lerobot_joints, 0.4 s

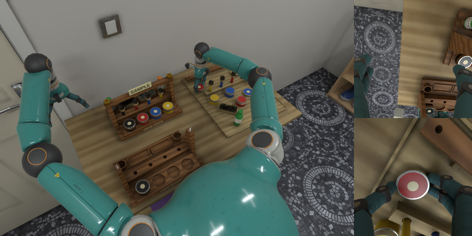R joints 100 72 -68 67 -89 88 -103, 617 -402 25, 1 -2 -100, 51 -86 2, 48, tips 0 -34 145, 12 31 147, -12 31 147. L joints 130 54 -76 50 -81 107 -63, 645 239 225, 0 0 -100, 0 -100 0, 126, tips 0 75 145, 12 -74 147, -12 -74 147. Torso joints 363. Base. Camera -68 218 924, 51 -35 -79, -58 -82 -1
{"right_j1.pos": 99.6, "right_j2.pos": 72.5, "right_j3.pos": -67.6, "right_j4.pos": 67.2, "right_j5.pos": -88.9, "right_j6.pos": 88.5, "right_j7.pos": -102.8, "right_grip.pos": 38, "right_thumb_x.pos": 0.0, "right_thumb_y.pos": -34.3, "right_thumb_z.pos": 145.5, "right_index_x.pos": 11.5, "right_index_y.pos": 31.2, "right_index_z.pos": 146.7, "right_middle_x.pos": -11.5, "right_middle_y.pos": 31.2, "right_middle_z.pos": 146.7, "left_j1.pos": 130.0, "left_j2.pos": 53.9, "left_j3.pos": -76.2, "left_j4.pos": 50.4, "left_j5.pos": -80.8, "left_j6.pos": 106.8, "left_j7.pos": -63.0, "left_grip.pos": 100, "left_thumb_x.pos": 0.0, "left_thumb_y.pos": 75.1, "left_thumb_z.pos": 145.4, "left_index_x.pos": 11.5, "left_index_y.pos": -74.1, "left_index_z.pos": 146.5, "left_middle_x.pos": -11.5, "left_middle_y.pos": -74.1, "left_middle_z.pos": 146.5, "t1.pos": 363.5, "forward.pos": 0.0, "left.pos": 0.0, "turn_left.pos": 0.0}

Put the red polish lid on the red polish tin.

{"right_j1.pos": 102.1, "right_j2.pos": 73.7, "right_j3.pos": -66.9, "right_j4.pos": 67.4, "right_j5.pos": -88.7, "right_j6.pos": 91.8, "right_j7.pos": -103.0, "right_grip.pos": 26, "right_thumb_x.pos": 0.0, "right_thumb_y.pos": -18.8, "right_thumb_z.pos": 142.5, "right_index_x.pos": 11.5, "right_index_y.pos": 20.3, "right_index_z.pos": 144.7, "right_middle_x.pos": -11.5, "right_middle_y.pos": 20.2, "right_middle_z.pos": 144.6, "left_j1.pos": 130.1, "left_j2.pos": 54.0, "left_j3.pos": -76.2, "left_j4.pos": 50.5, "left_j5.pos": -80.8, "left_j6.pos": 106.8, "left_j7.pos": -63.0, "left_grip.pos": 100, "left_thumb_x.pos": 0.0, "left_thumb_y.pos": 75.1, "left_thumb_z.pos": 145.4, "left_index_x.pos": 11.5, "left_index_y.pos": -74.1, "left_index_z.pos": 146.5, "left_middle_x.pos": -11.5, "left_middle_y.pos": -74.1, "left_middle_z.pos": 146.5, "t1.pos": 363.5, "forward.pos": 0.0, "left.pos": 0.0, "turn_left.pos": 0.0}
